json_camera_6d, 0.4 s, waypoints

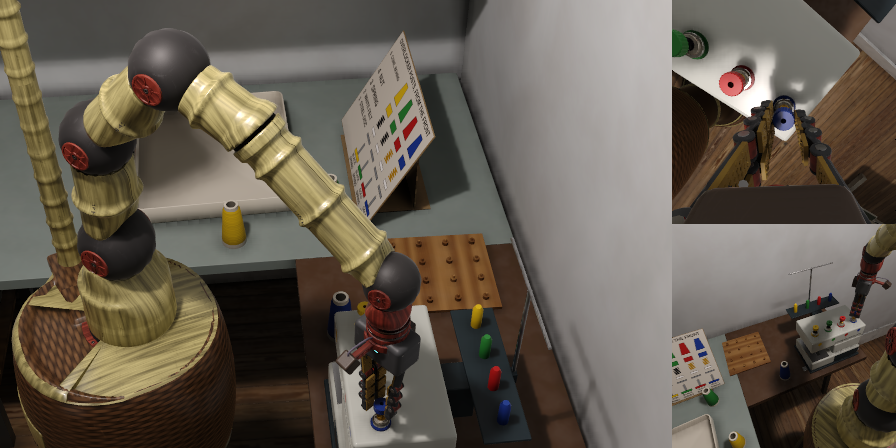R 73 280 1520, -1 72 69, 70 50 -51, 24. Base. Camera 1521, 0 -73 -69
{"arm": {"position": [0.073, 0.280, 1.520], "rotation": [0.713, -0.478, 0.513, 0.701, 0.498, -0.510], "gripper": 0.024}, "base": [0.000, 0.000, 0.000]}

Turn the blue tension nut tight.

{"arm": {"position": [0.075, 0.280, 1.519], "rotation": [0.986, 0.122, -0.115, -0.167, 0.684, -0.710], "gripper": 0.021}, "base": [0.000, 0.000, 0.000]}
